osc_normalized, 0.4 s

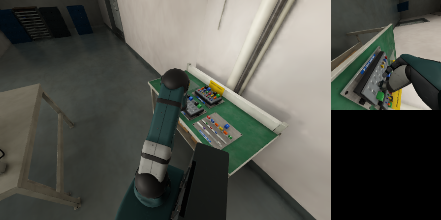R 82 -623 912, -46 -45 -77, 70 -72 0, 6, tips 15 32 125, 16 61 126, 6 44 74. Base. Head -68 46. Camera -30 98 1618, 26 -64 -72, -93 -38 0

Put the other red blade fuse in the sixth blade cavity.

[-0.003, 0.000, 0.000, 0.000, 0.000, 0.000, 0.88, 0.000, 0.000, 0.000, 0.000, 0.000, 0.000, 0.000, 0.000, 0.000, 0.487, -0.037, -0.252, 0.000, 0.000]
